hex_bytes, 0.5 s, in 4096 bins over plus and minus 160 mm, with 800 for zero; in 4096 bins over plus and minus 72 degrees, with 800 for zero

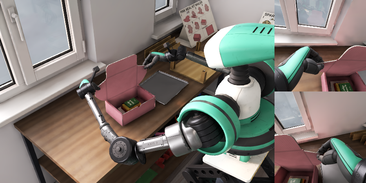R 41 805 1302, -70 66 -26, -42 -9 90, 0, tips 15 43 123, 21 55 126, 4 60 124, -13 59 121, -28 55 109. L -209 804 1098, 46 67 58, 79 -1 -61, 0, tips 15 -40 123, 20 -52 124, 4 -55 125, -12 -59 121, -28 -51 109. Base. Camera 998, 0 60 80, 100 1 0

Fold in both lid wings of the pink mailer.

84463C8455527B0A70FFF8008008007FB7F27F88008008007FF7F47F68008008008479C8866AA27FC59DFFF800800800800800800800800800800800800800800800800800800
